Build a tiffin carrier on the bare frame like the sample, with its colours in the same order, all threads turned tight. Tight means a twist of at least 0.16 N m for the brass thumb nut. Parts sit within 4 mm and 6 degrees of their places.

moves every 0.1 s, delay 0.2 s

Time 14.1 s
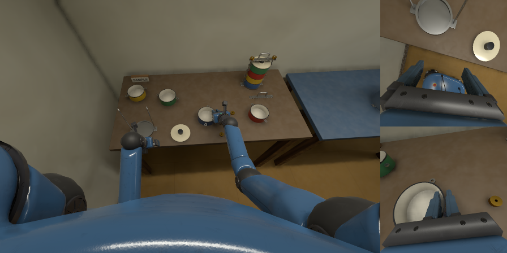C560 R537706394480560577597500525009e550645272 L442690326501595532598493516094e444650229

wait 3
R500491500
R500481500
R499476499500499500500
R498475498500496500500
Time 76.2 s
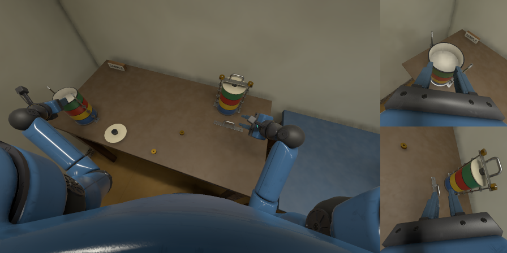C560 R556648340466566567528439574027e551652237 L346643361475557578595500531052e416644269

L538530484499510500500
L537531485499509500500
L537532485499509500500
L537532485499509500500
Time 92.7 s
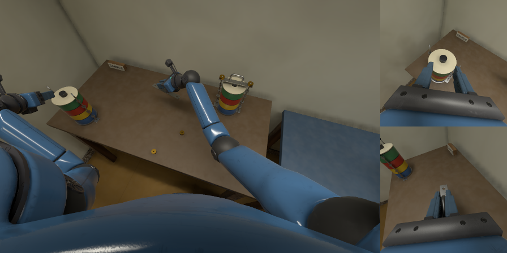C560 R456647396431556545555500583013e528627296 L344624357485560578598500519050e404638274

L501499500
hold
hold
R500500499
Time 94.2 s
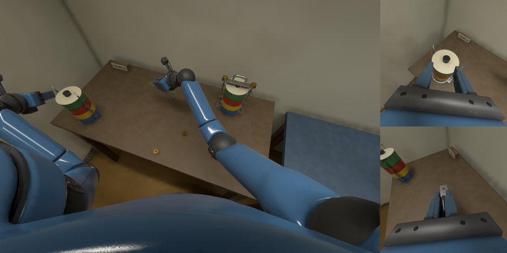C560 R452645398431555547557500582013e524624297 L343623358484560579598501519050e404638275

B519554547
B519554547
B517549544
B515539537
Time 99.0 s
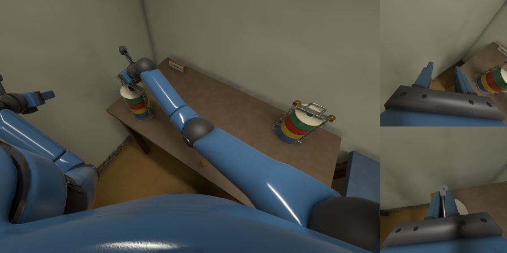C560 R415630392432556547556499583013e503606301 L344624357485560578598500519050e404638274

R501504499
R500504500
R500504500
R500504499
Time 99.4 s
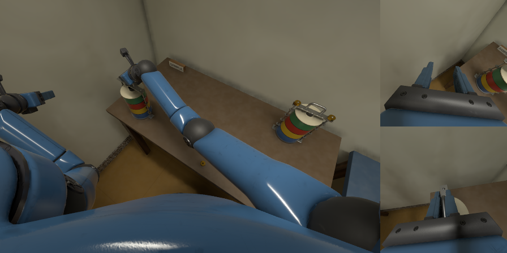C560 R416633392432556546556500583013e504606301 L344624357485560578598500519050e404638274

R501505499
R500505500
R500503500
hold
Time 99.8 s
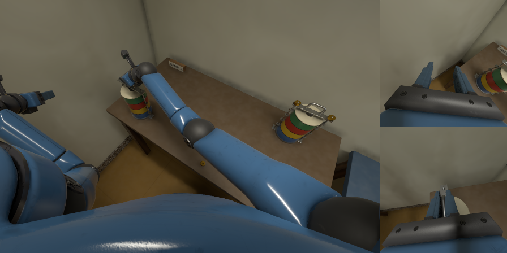C560 R416635392432556547556500583013e504606301 L344624357485560578598500519050e404638274

hold
R500502499500500500523
hold
hold
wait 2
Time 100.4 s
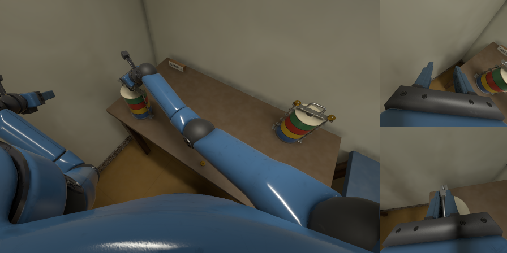C560 R415635392432556547556500583013e504606301 L344624357485560578598500519050e404638274

R500499500
hold
hold
R502495499
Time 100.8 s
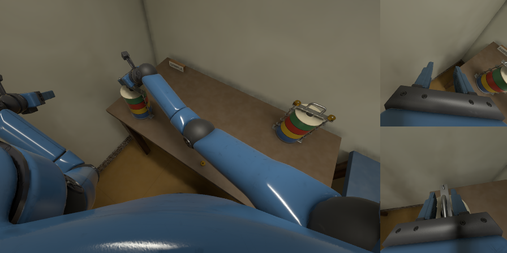C560 R415636392432556547556500583036e504606301 L344624357485560578598500519050e404638274

R504486498
R508479495
R514474492
R523478489499501500500
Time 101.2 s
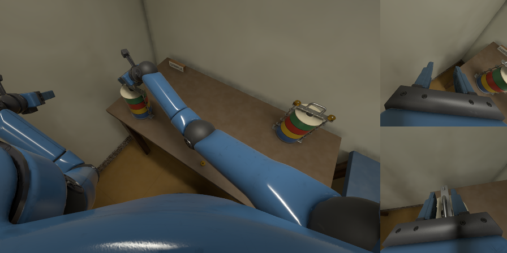C560 R417632391432556547556500583036e504607300 L344624357485560578598500519050e404638274

R536486485499502500500
R545494482499503500500
R549500481499504499500
R551504482500504499500
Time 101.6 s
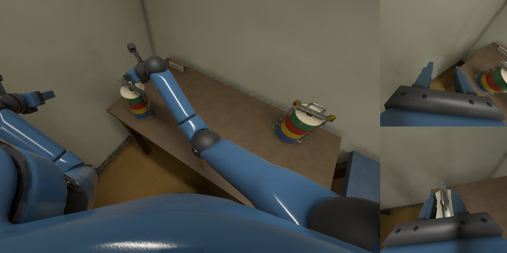C560 R429624386433557548558500581036e510616297 L344624357485560578598500519050e404638274

R551506482500504499500
R551508483499504498500
R551509483499504498500
R551511483500504498500
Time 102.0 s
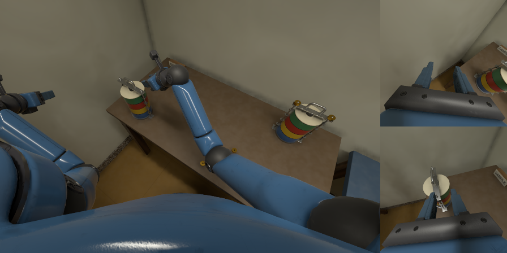C560 R451625377437558552563500578036e522631288 L344624357485560578598500519050e404638274

R550511484500504498500
R550511484500504498500
R551512483500504498500
R551512483499505498500
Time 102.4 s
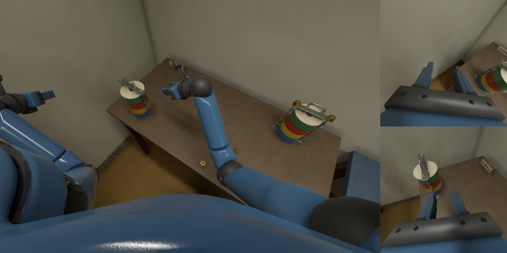C560 R474630370442559555568498573036e533640278 L344624357485560578598500519050e404638274

R551512483499505498500
R551512483500504498500
R550512482500504498500
R550512482499505498500
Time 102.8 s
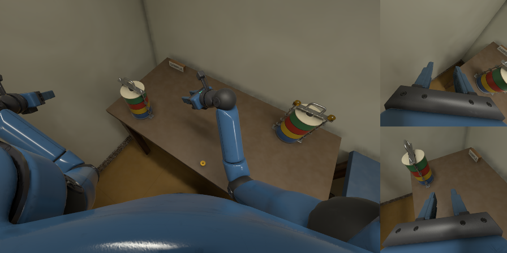C560 R496635362447561559573497569036e543646267 L344624357485560578598500519050e404638274

R551512482499505498500
R551511482499505498500
R551511482499505498500
R551512482500506497500
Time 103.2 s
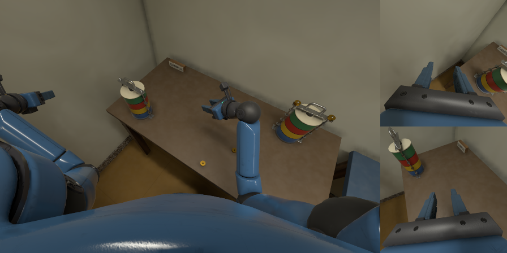C560 R519640354453563562577495563036e550650254 L344624357485560578598500519050e404638274

R551512482500506497500
R549512483499505498500
R545511484499505498500
R538509487500504498500
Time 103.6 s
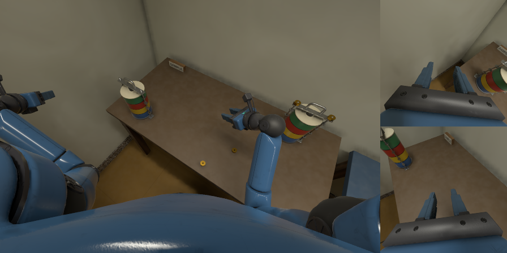C560 R541645345461565565582493557036e552651243 L344624357485560578598500519050e404638274

R527506491500503499500
R516504495499502499500
R506502498
hold
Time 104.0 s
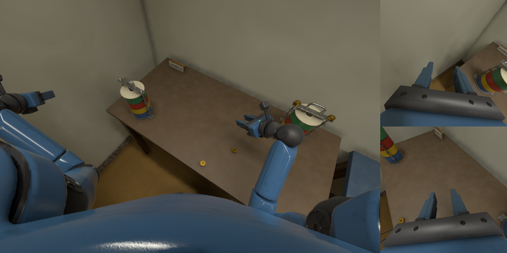C560 R555648340465566567585491552036e551652238 L344624357485560578598500519050e404638274

hold
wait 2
R501497500e500497499 L500496500e500497500
R501491500e500491499 L500491500e500491500
R500485500e499484499 L500485500e500485500
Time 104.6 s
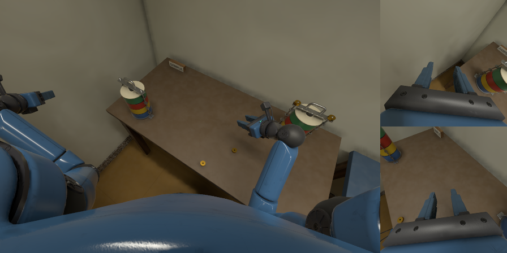C560 R556648340466566567585491552036e551652238 L344624357485560578598500519050e404638274

R500479499e500480499 L500480499e500480500
R500475499e500479501 L500475499e498478501
R500474500e501480502 L500473500e498478502
R500477500e500480501 L500477500e499479501
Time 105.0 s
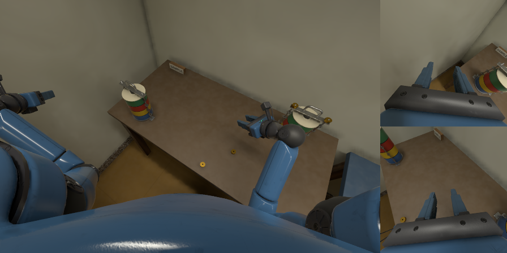C560 R556648340466566567585491552036e551652238 L344624357485560578598500519050e404638274

R500480500e500480499 L500480500e500480500
R500480500e500480499 L500481500e500480500
R500480500e500480499 L500480500e500480500
R500480500e500480499 L501480500e500480500
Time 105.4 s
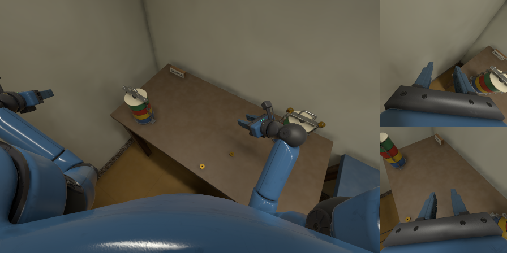C560 R556647340466566567585491552036e551652238 L344623357485560578598500519050e404637275

R500480500e500480499 L501480500e500480500
R500479500e500480499 L500479500e500480500
R500479500e500480499 L500479499e500480500
R500480500e500480499 L500480499e500480500
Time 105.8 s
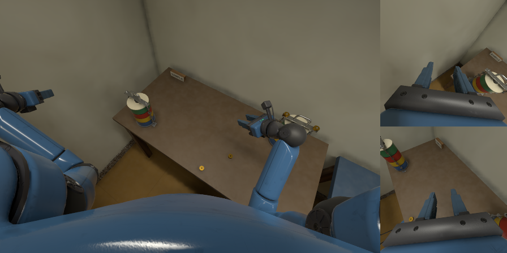C560 R556647340466566567585491552036e551652239 L344623357485560578598500519050e404637275

R500480500e500480499 L500480500e500480500
R500481500e499480498 L500480500e500480500
R500484500e498480496 L500484500e502481499
R500490499e498484495 L500490500e503486498
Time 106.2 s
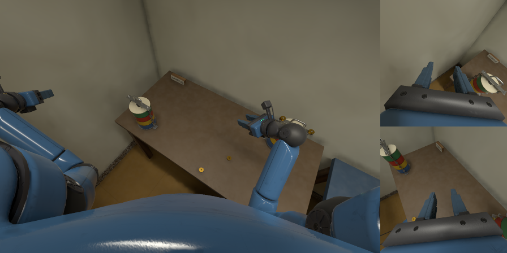C560 R556647340466566567585491552036e551652239 L344623357485560578598500519050e404637275

hold
R501499500
hold
hold
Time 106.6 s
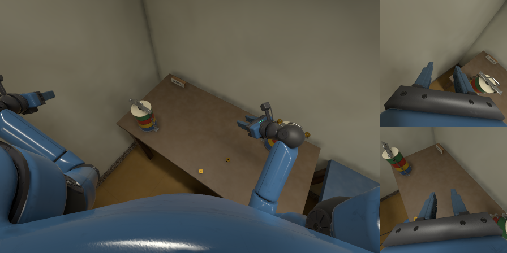C560 R556649340466566567585491552036e551652237 L344625357485560578598500519050e404638274

hold
L508504497499502501500
L517509494498504501500
L527515492496506502500
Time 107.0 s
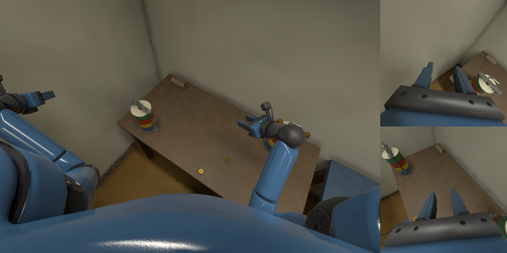C560 R556648340466566567585491552036e551652237 L344625357485560578598500519050e404638274

L536520490495508503500
R500500500 L542524489494509504500
L544525487493510504500
L544525487493510503500
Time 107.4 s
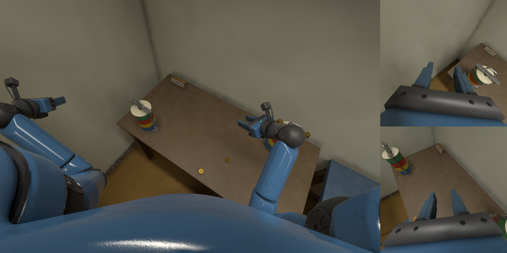C560 R556648340466566567585491552036e551652238 L356631354490564576599504510050e412642271

L544526487494510503500
L544526487494510503500
L544525486493510503500
L544525487493510504500
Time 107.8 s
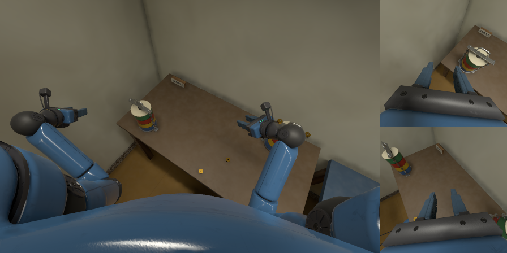C560 R556648340466566567585491552036e551652237 L375643348497571570599511494050e425648263

L544526487494510504500
L544526487494510503500
L544525486494510503500
L544525486493511503500
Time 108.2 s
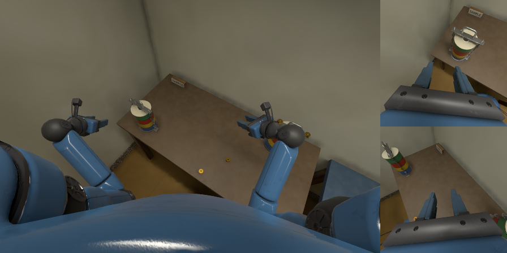C560 R556648340466566567585491552036e551652237 L395654342502578563596515478050e437651253

L543525486493510504500
L543526487494510504500
L544526486494510503500
L543525486493510503500
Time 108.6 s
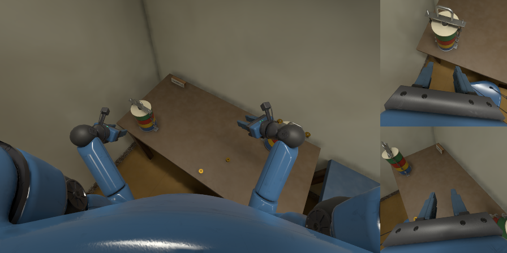C560 R556648340466566567585491552036e551652238 L414666336506584554591518462050e446651242

L543525486493510503500
L543525486494510503500
L543525486494510503500
L543525486494510503500
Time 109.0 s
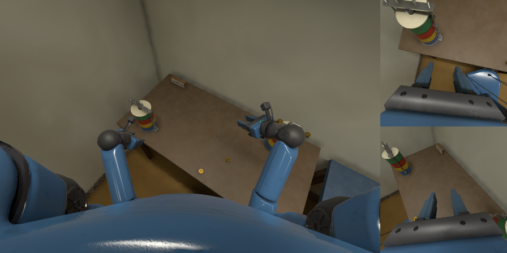C560 R556648340466566567585491552036e551652238 L434677330509589544583518447050e448650231

L543525486493510503500
L543525487493510504500
L543525487494510504500
L543525486494510503500
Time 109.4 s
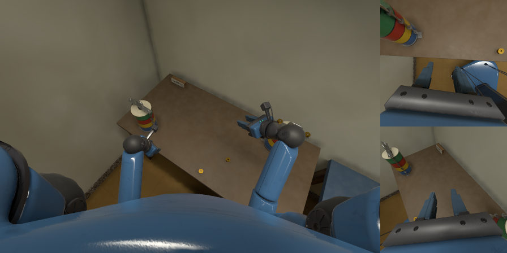C560 R556648340466566567585491552036e551652238 L453689324510594534572517433050e442649226

L543524486493510503500
L543524486493510503500
L542525487493510503500
L543525486493510503500
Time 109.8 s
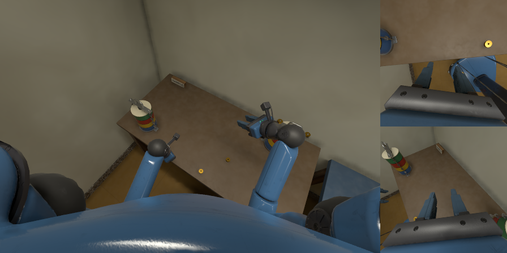C560 R556648340466566567585491552036e551652238 L472700317508597523560514421050e437650230

L543524487493510502500
L543524487493510502500
L543524487493510503500
L540522488494509503500
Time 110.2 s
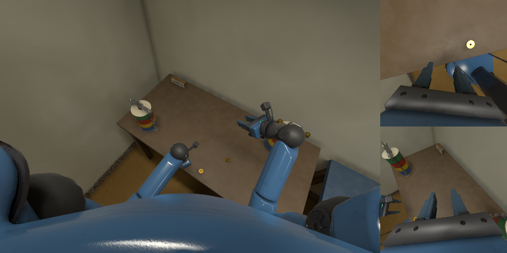C560 R556648340466566567585491552036e551652238 L491711311505599512546508412050e439651240

L535519489495508502500
L526514492496506501500
L517509495497504501500
L508504498
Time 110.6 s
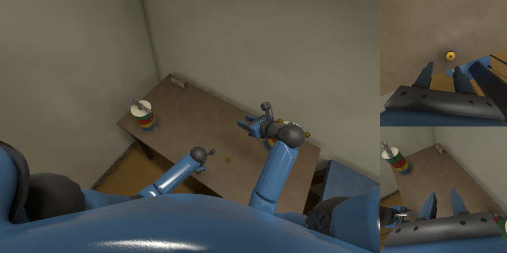C560 R556648340466566567585491552036e551652237 L508722305501600503533503406050e449651251

hold
L500499500
hold
hold
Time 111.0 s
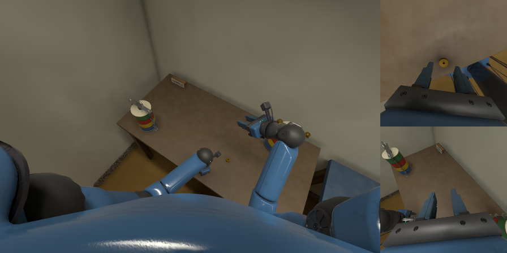C560 R556648340466566567585491552036e551652238 L513724304500600500530500405050e452651253

hold
L500500501
hold
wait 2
L500509500
